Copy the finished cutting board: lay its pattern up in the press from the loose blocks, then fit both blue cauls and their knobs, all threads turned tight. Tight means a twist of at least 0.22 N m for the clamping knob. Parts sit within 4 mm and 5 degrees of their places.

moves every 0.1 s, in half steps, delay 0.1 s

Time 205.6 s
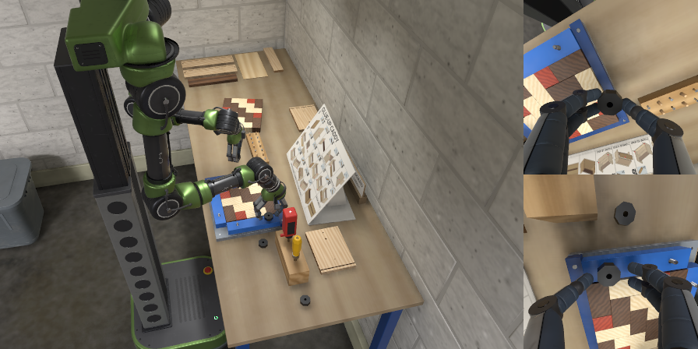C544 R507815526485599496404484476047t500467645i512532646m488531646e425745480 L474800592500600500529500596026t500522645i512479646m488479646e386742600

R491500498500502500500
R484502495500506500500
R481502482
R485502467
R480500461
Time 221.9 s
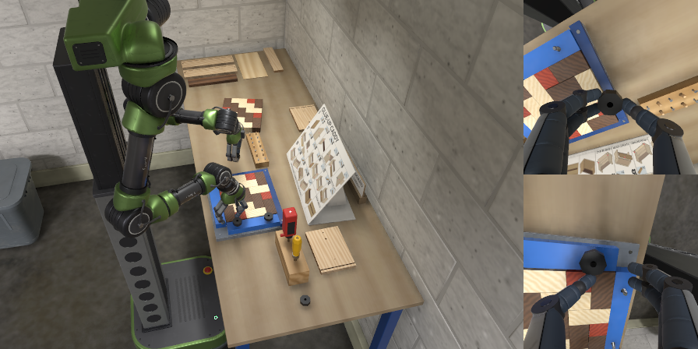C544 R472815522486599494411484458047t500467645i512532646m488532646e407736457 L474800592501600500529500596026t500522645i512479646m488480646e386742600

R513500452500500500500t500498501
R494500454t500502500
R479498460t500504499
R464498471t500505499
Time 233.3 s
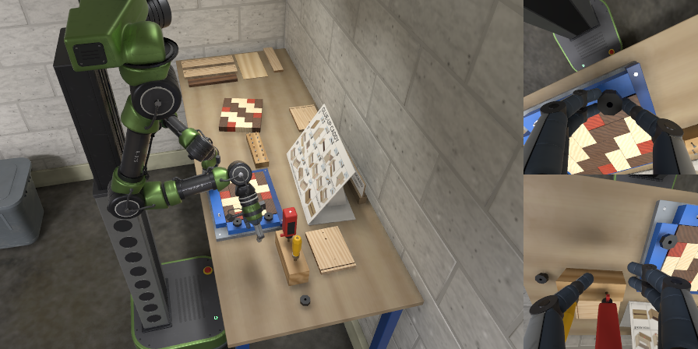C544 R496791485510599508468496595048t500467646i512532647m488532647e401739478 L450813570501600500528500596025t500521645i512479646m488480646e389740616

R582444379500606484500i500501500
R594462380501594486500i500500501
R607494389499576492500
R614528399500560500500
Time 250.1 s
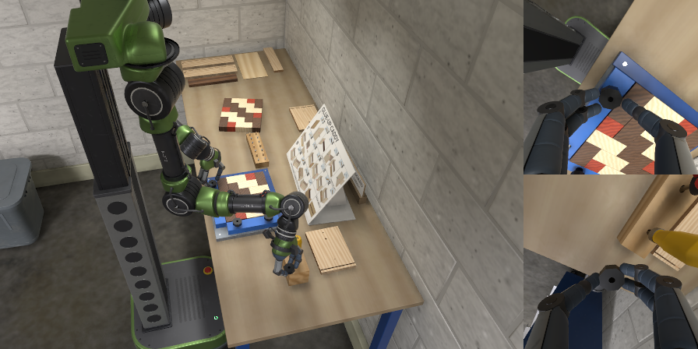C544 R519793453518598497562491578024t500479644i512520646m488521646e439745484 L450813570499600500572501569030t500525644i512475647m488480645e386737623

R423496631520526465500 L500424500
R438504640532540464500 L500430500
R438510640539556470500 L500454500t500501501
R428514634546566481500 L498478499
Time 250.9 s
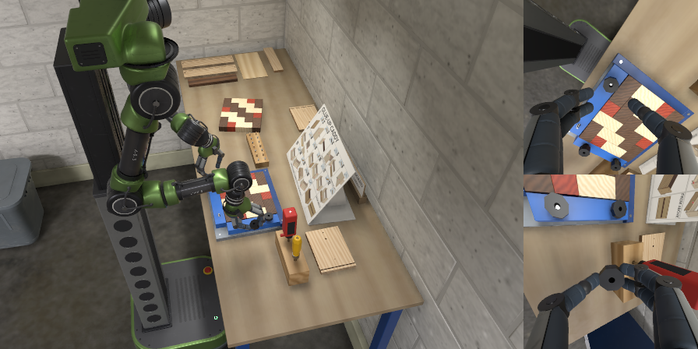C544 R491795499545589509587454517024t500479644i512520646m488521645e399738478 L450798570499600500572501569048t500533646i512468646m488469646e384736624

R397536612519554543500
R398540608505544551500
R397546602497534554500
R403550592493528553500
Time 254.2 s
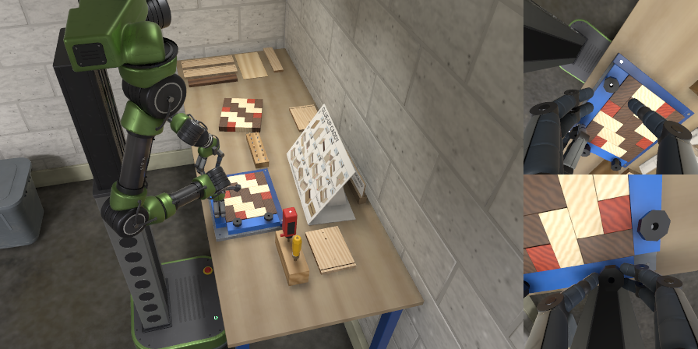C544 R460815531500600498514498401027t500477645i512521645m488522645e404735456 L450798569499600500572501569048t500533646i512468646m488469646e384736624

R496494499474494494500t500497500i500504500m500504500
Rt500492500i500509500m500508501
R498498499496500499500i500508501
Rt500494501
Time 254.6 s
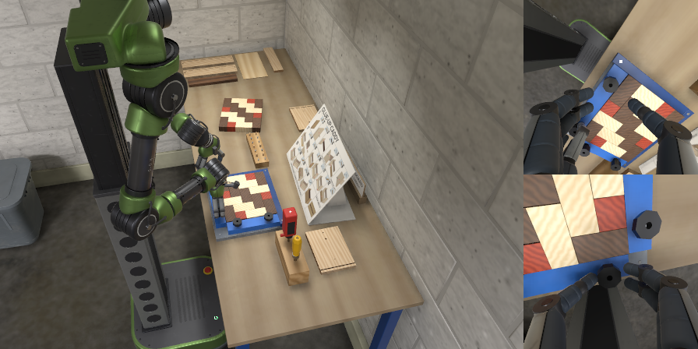C544 R460815531503599485517484403039t500471645i512528646m488527645e411737454 L450798570499600500572501569048t500533646i512468646m488469646e384736624

Rm500503501
hold
hold
R499500492
R503500484
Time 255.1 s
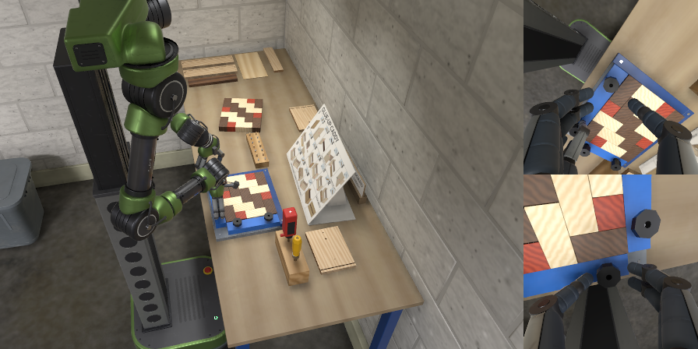C544 R459815530503599484516484403048t500466646i512531647m488531647e411737455 L450798569499600500572501569048t500533646i512468646m488469646e384736624

R515500481
R531500484
R538500479t500502500
R535500466t500504499
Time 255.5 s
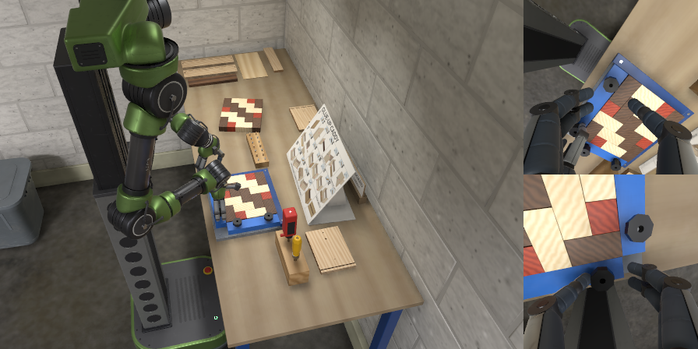C544 R462815528502599485516484403051t500464646i512531647m488532647e408737456 L450798570499600500572501569048t500533646i512468646m488469646e384736624

R521502455t500506499
R503502448
R479502450t500507499
R460500457
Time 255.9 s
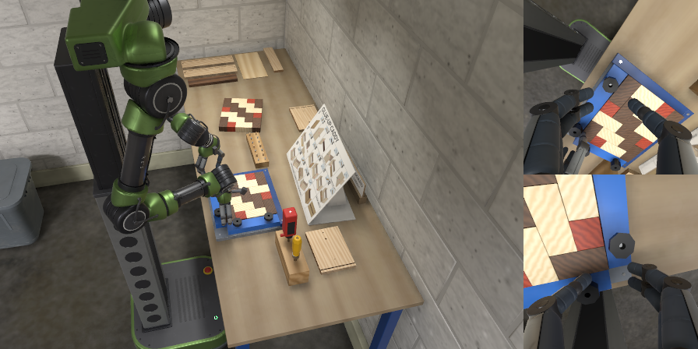C544 R467815522503599485516484403049t500465646i512531647m488532647e403736460 L451798570499600500572501569048t500533646i512468646m488469646e384736624

R446500477
R443502498
R451502522t500497501
R467500538t500496501
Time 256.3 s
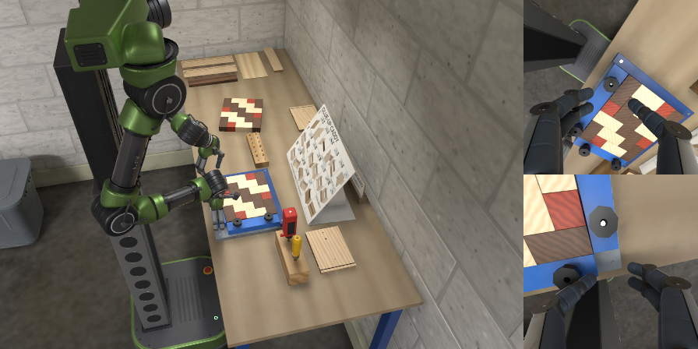C544 R459815517503599484516484403043t500471645i512531647m488532647e398732454 L450798569499600500572501569048t500533646i512468646m488469646e384736624

R490500548
R507500549
R525500543t500496500
R535500533t500496500
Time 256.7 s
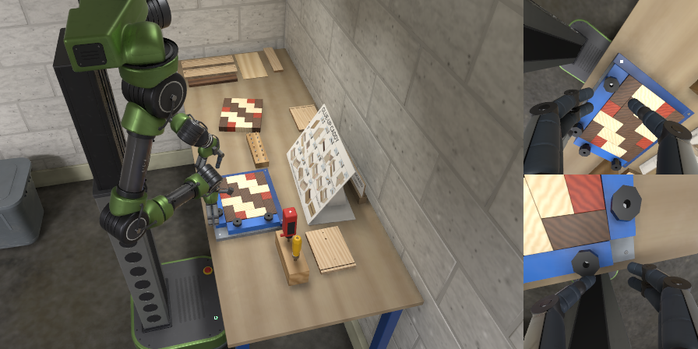C544 R455815524503599484517484403045t500470645i512531647m488532647e407734449 L450798569499600500572501569048t500533646i512468646m488469646e384736624

R546500516t500497500
R548500500
R545500482t500502500
R536500468t500504500
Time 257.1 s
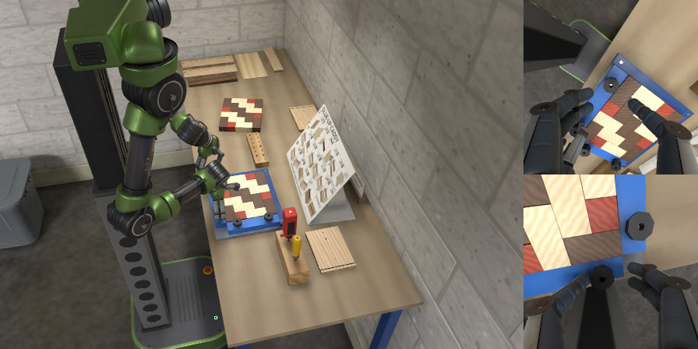C544 R461815528502599484517484403051t500463646i512531647m488532647e408737456 L450798570499600500572501569048t500533646i512468646m488469646e384736624

R521500455t500505500
R503500448t500506500
R479500450t500507500
R460502457t500506500
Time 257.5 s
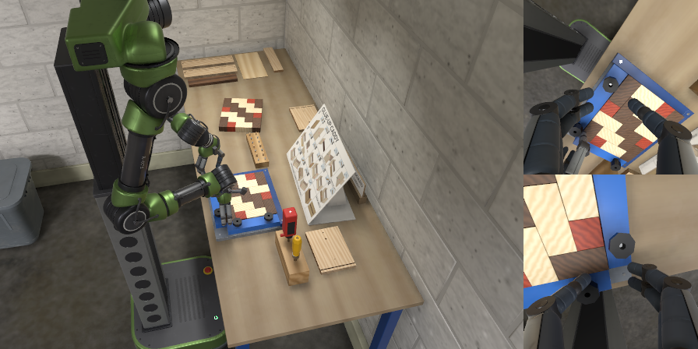C544 R467815522503599485516484403051t500463646i512531647m488532647e403736460 L451798570499600500572501569048t500533646i512468646m488469646e384736624

R445502476t500504500
R443502498
R450502521t500497500
R466500539t500496500
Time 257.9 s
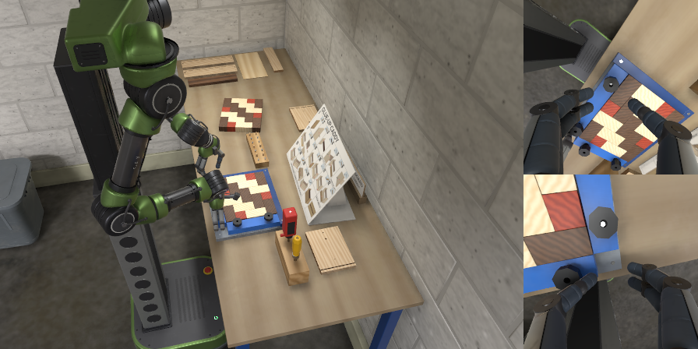C544 R459815517503599484516484403042t500472645i512531647m488532647e398732454 L450798569499600500572501569048t500533646i512468646m488469646e384736624

R487500548t500496500
R505500551t500495500
R523500542t500496500 L502500501
R536498532
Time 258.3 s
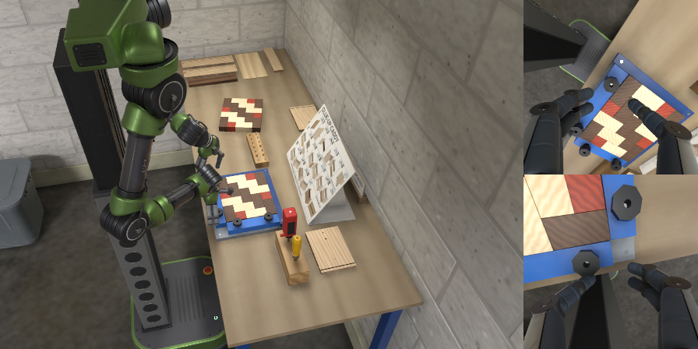C544 R455815524502599484517484403045t500470645i512531647m488532647e407734449 L450798569499600500572501569048t500533646i512468646m488469646e384736624

R547500518t500498500
R548500500
R545500482t500502500
R538500466t500503500
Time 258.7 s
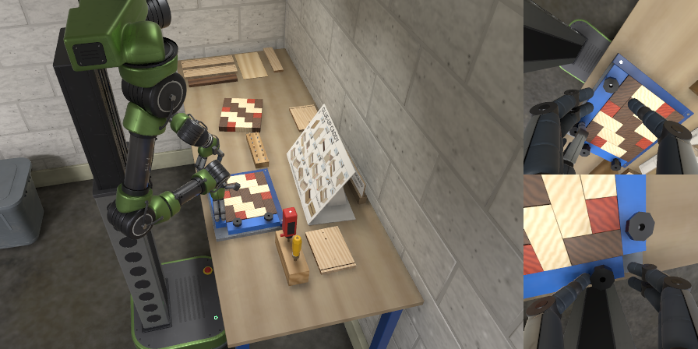C544 R461815528502599484517484403051t500463645i512531647m488532647e409737456 L450798570499600500572501569048t500533646i512468646m488469646e384736624

R521500455t500504500
R501500447t500506500
R479502450
R460502457t500506500
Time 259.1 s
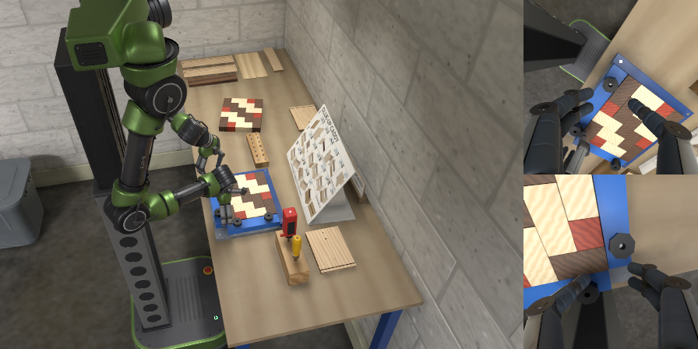C544 R467815522503599485516484403051t500463646i512531647m488532647e403736460 L451798570499600500572501569048t500533646i512468646m488469646e384736624

R445502476t500503500
R440502498
R448502523t500497500
R466500539t500495500
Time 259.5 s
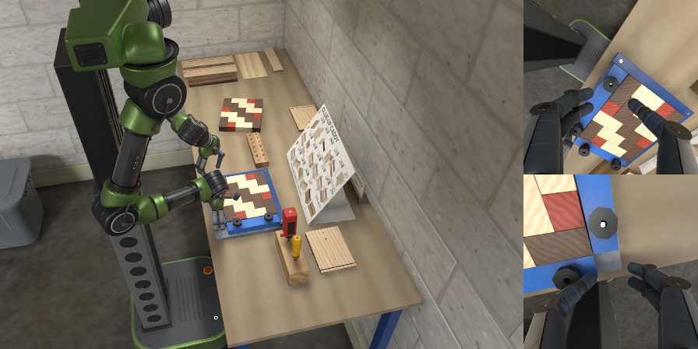C544 R459815517503599484516484403042t500472645i512531647m488532647e398732454 L450798569499600500572501569048t500533646i512468646m488469646e384736624

R488500547
R507500549t500495501
R523500544
R533498539t500496501
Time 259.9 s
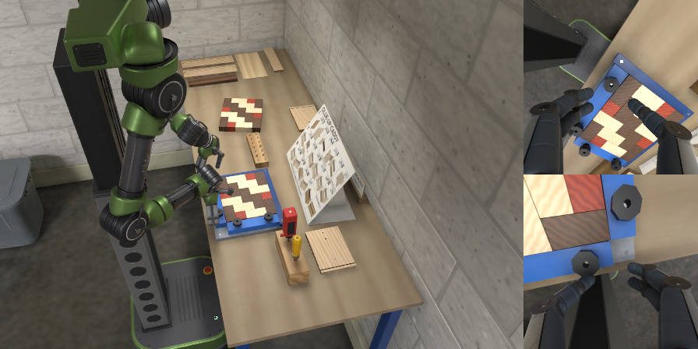C544 R455816524502599484517484403045t500469645i512531647m488532647e407734449 L450798569499600500572501569048t500533646i512468646m488469646e384736624

R530496529
R515496520
hold
Rt500501499
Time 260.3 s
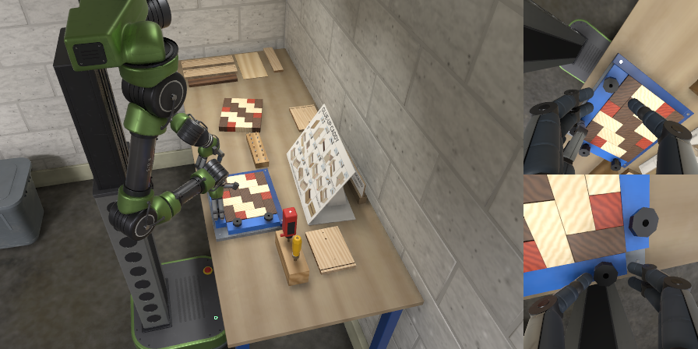C544 R459815530503599484517484403049t500465646i512531647m488532647e410737454 L450798570499600500572501569048t500533646i512468646m488469646e384736624

Rt500502499
hold
Rt500501500
hold
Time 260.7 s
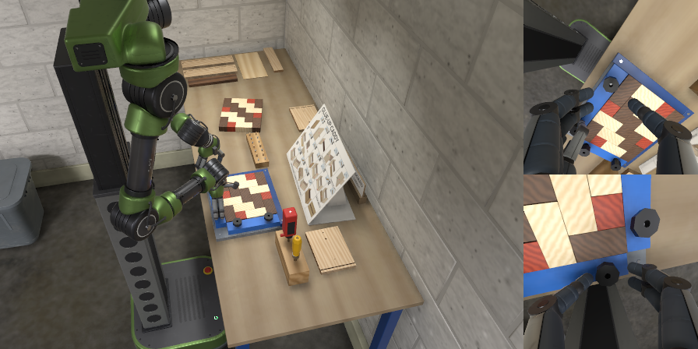C544 R459815530503599484516484403047t500467645i512531647m488532647e411737454 L450798569499600500572501569048t500533646i512468646m488469646e384736624

hold
R501502493500502500500
R504504485500504500500
R515504484500504500500
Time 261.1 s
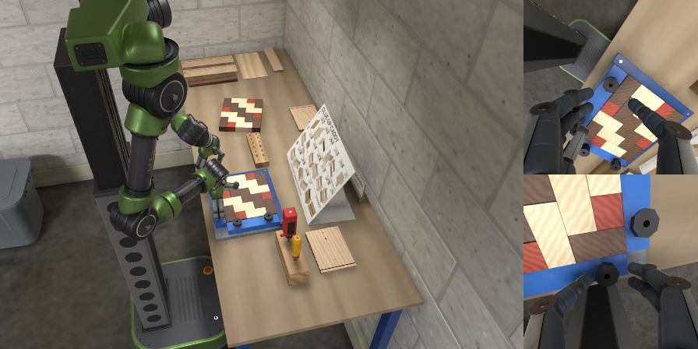C544 R459815529502599484516484403047t500467645i512531647m488532647e411737454 L450798570499600500572501569048t500533646i512468646m488469646e384736624

R528502484
R535502479500502500500
R535502469t500504500
R522502456t500506500
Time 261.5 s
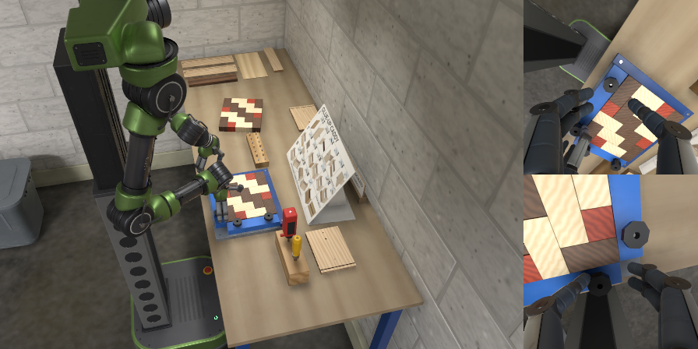C544 R464815527502599485514485402052t500463646i512531647m488532647e408737457 L450798570499600500572501569048t500533646i512468646m488469646e384736624

R507500449
R485500449t500507499
R464500456t500506499
R449500474
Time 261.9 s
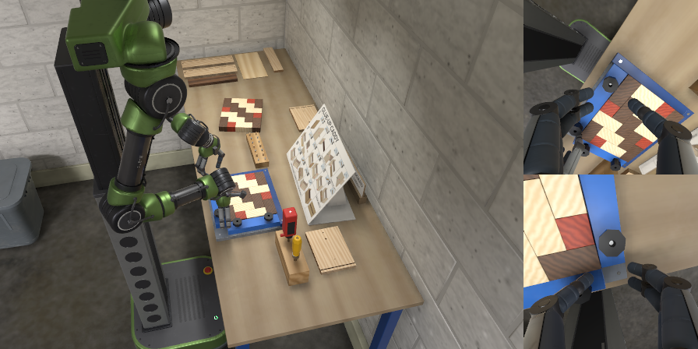C544 R465815519502599485513485402046t500469645i512531647m488532647e401735460 L451798570499600500572501569048t500533646i512468646m488469646e384736624

R444500493
R451502517t500497500
R462500534t500496500
R482500545t500496501
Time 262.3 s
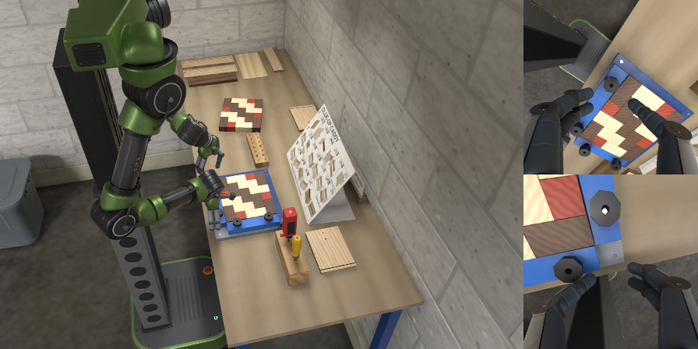C544 R456816518502599484514484402044t500470645i512531647m488532647e399732452 L450798569499600500572501569048t500533646i512468646m488469646e384736624

R500500548
R517500542
R530500537t500498500
R541498523t500498500
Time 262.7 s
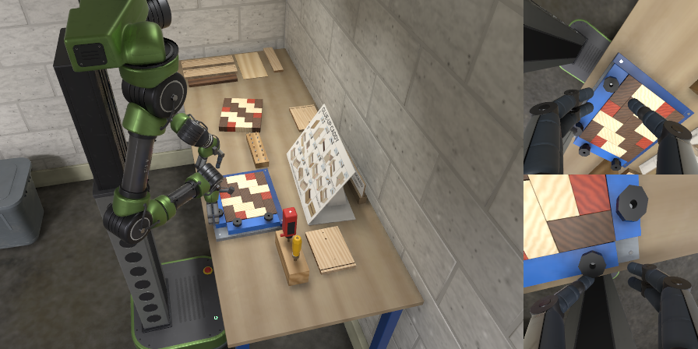C544 R455816526502599484514484402047t500467646i512531647m488532647e408734449 L450798569499600500572501569048t500533646i512468646m488469646e384736624

R547500512
R538500497
R526500490t500503500
R517500488
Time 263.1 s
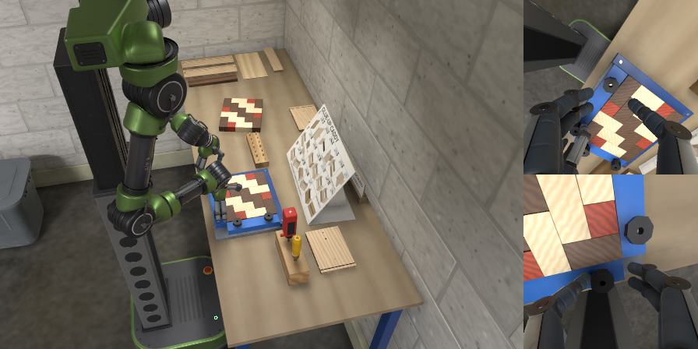C544 R462816528502599485514484402051t500464646i512531647m488532647e409737456 L450798570499600500572501569048t500533646i512468646m488469646e384736624

R513500487t500504500
R512500489t500505499
R512500489t500506499
R511500499t500507499
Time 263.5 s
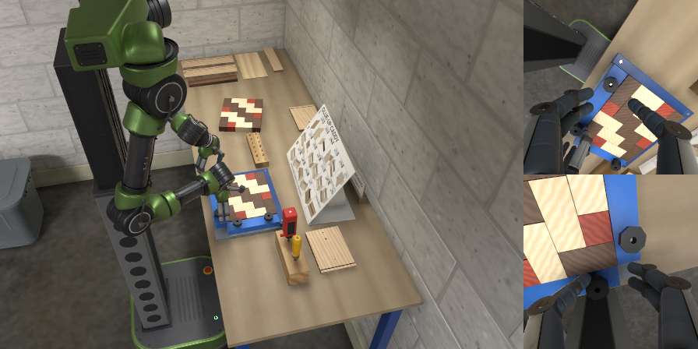C544 R465816526502599485514484402050t500464646i512531647m488532647e407737458 L450798570499600500572501569048t500533646i512468646m488469646e384736624

R508500512
R498500519t500505499
R484500520502492501500t500502500
R469504516513460506500t500500501i500499500m500498500
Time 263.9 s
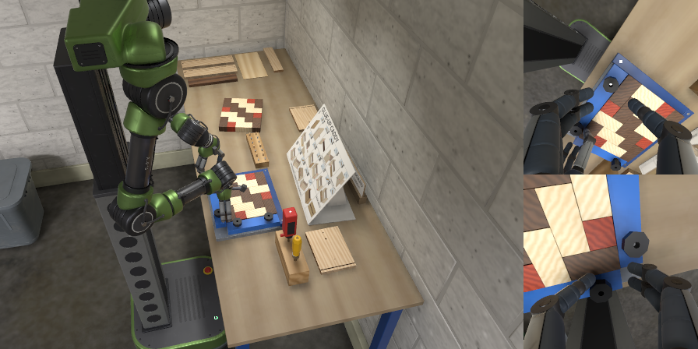C544 R466816528502599484514484402044t500470645i512531647m488532647e408738460 L450798570499600500572501569048t500533646i512468646m488469646e384736624

R460508514528424510500t500499501
R467508509528396513500
R479504507518386509500i500499500
R492500507506382505500
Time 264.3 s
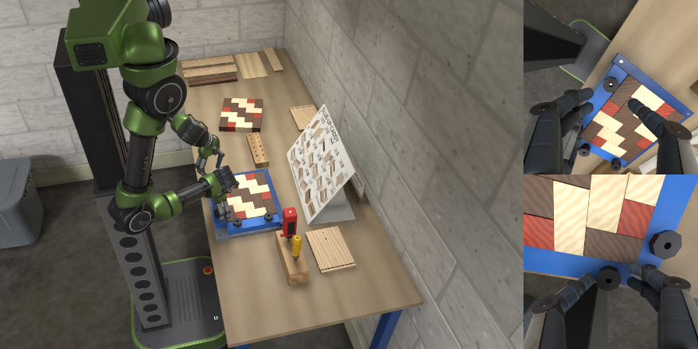C544 R460817531501600498558498418044t500469646i512531647m488530647e407738461 L450798569499600500572501569048t500533646i512468646m488469646e384736624

R497500503500382503500t500502500i500498500m500498500
R499500502499382502500t500504499i500498500m500497500
R498498499499386502500t500502500m500498500
R498498499499416502500t500505500i500495500m500495500
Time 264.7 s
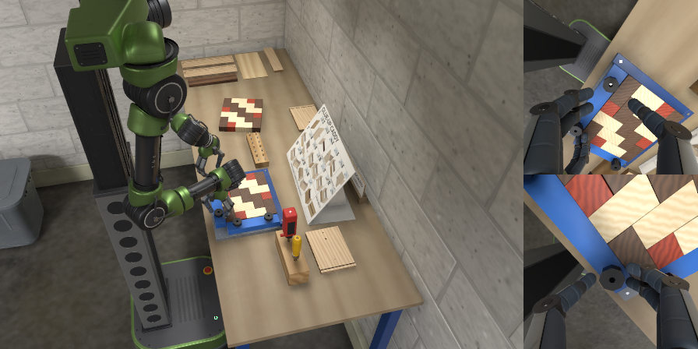C544 R459817531501600501598499478040t500471645i512529647m488528647e415741467 L450798570499600500572501569048t500533646i512468646m488469646e384736624

R498500499499454502500t500505500i500493500m500495500
Rt500505500i500495500m500495500
R500500500498500499500t500505500i500495500m500499500
R500498500498532499500t500501500i500499500m500499500
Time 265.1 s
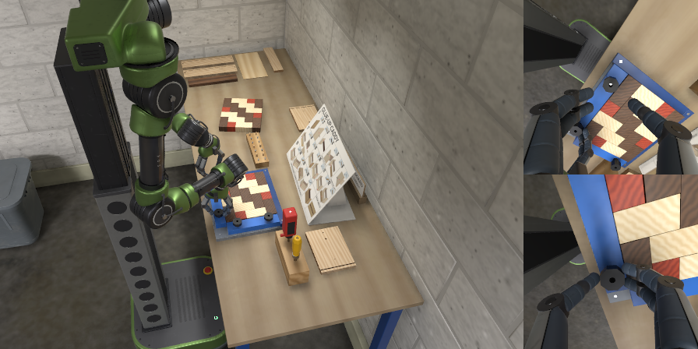C544 R459817531500600500600500507030t500477645i512523646m488525647e420743470 L450798570499600500572501569048t500533646i512468646m488469646e384736624

R502500501500568500500t500508497i500494498m500493498
R503500500500594500500t500515494i500489496m500487496
R501500498500606500500t500518493i500487496m500485495
R501498498500608500500t500519492i500487496m500485495
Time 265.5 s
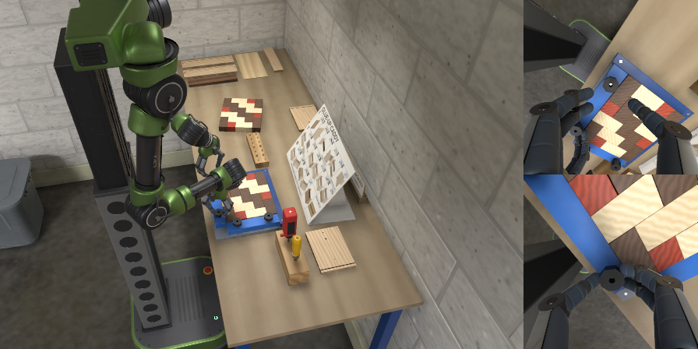C544 R459817531500600499594500466026t500479645i512520646m488523646e416742468 L450798570499600500572501569048t500533646i512468646m488469646e384736624

R503498497501610498500t500521491i500486495m500483494
R503498497501608498500t500523490i500484495m500481494
R503498497501608498500i500484494m500481493
R501498496501608498500
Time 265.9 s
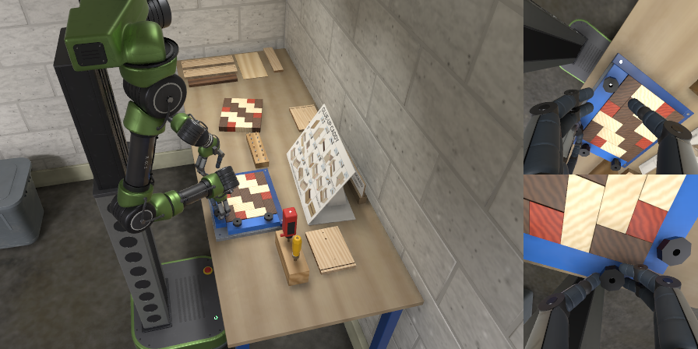C544 R459817531500600499552499415025t500479644i512520646m488522646e408738462 L450798570499600500572501569048t500533646i512468646m488469646e384736624

R502498494501608498500m500481494
R501498493501600498500
R501498493500590497500
R499498494500578497500t500518493i500489496m500487496
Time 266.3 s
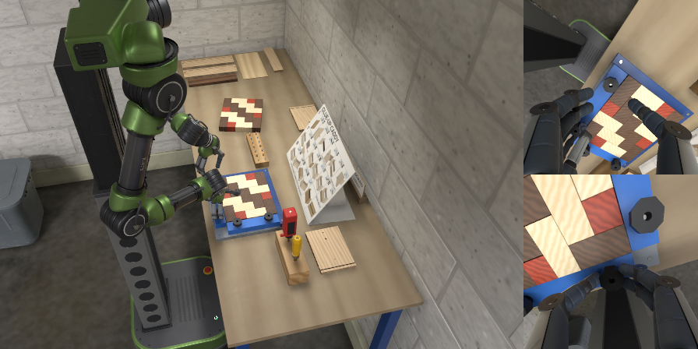C544 R460817531499600499491499400024t500479645i512519645m488522646e404734454 L450798570499600500572501569048t500533646i512468646m488469646e384736624

R501498496501552498500t500506498i500496499m500496499
R500496497t500499500i500501500m500501500
R500496497501500498500t500498500i500502500m500502500
R500498497498486499500t500498500i500504500m500503500
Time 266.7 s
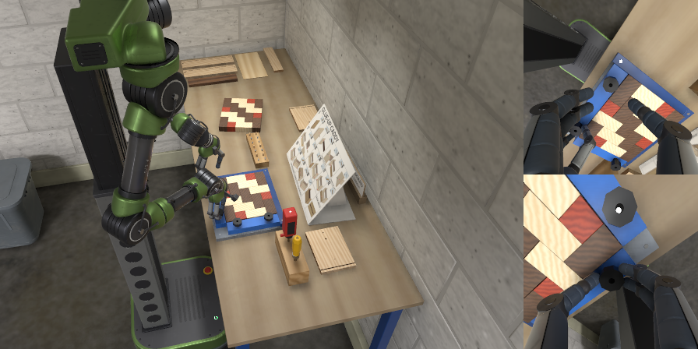C544 R460817531499600500463500407028t500476645i512520646m488523646e408733447 L451798569499600500572501569048t500533646i512468646m488469646e384736624

R498498499498478499500t500497500i500505500m500504500
R500498500500474500500t500495500i500507500m500505500
R499500502500474500500t500494500i500506501m500504500
R500500500500474500500t500496500i500505501
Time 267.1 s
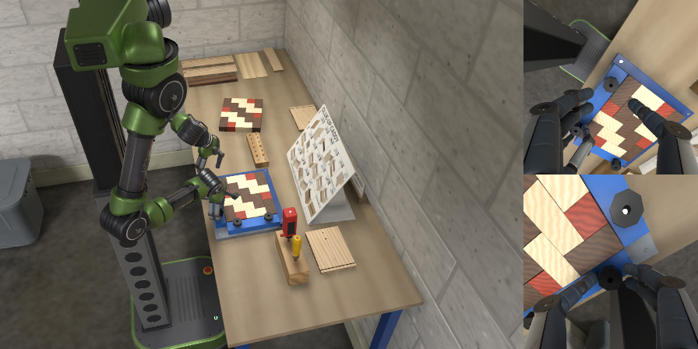C544 R460817530500600500476500403038t500472645i512526646m488528646e406733449 L450798570499600500572501569048t500533646i512468646m488469646e384736624

R500500500500474500500
R500500500500474500500m500501500
R499500502500474500500
R499500502500460500500
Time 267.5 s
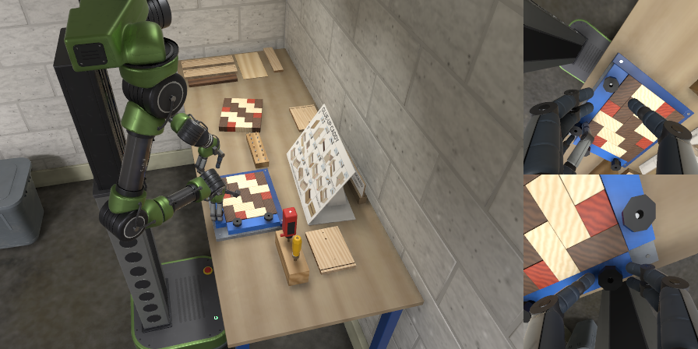C544 R460817531500600499492499400043t500469645i512529647m488530646e405734452 L450798569499600500572501569048t500533646i512468646m488469646e384736624

R499500502500428500500
R500498503502398501500
R499498504502382501500
R497498503500378503500t500501500i500498500m500499500
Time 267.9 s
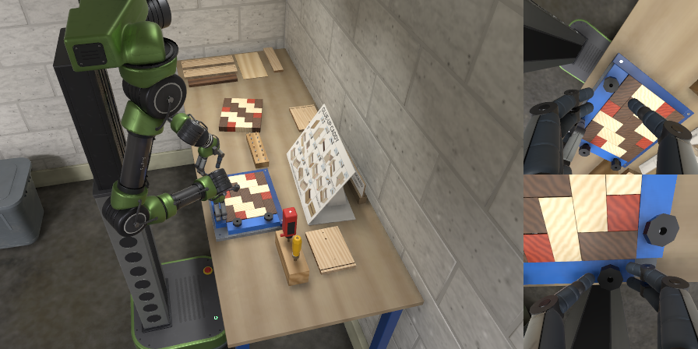C544 R460817531501600500538499407043t500469645i512530647m488530646e404736458 L450798569499600500572501569048t500533646i512468646m488469646e384736624

R497500503499376502500t500507499i500494499m500494499
R497500500499396502500t500504500i500495500m500495500
R497500500499436502500t500504500i500496500m500496500
R498502499t500503501i500496501m500496501
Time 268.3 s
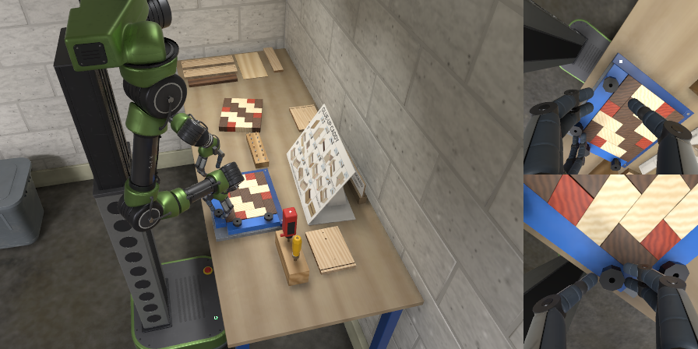C544 R459817531501600500588499453035t500473645i512525646m488526646e412740466 L450798570499600500572501569048t500533646i512468646m488469646e384736624

R498500499t500503501i500495500m500496500
R500500497499518502500t500504500i500495500m500495500
R501500498499558502500i500499500m500499500
R501500498500596500500t500510497i500492498m500492498
